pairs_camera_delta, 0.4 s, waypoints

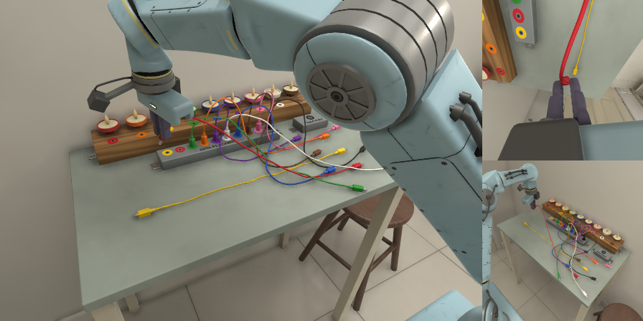R -150 -58 558, -6 75 66, 73 48 -48, 11. Base. Camera 1244, 2 -80 -60

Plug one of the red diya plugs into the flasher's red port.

position x=-9 y=-32 z=+85 rotation rx=+19.0 ry=+7.0 rz=-17.7 grip=-11 | base forward=+0 left=+0 turn_left=+0.0
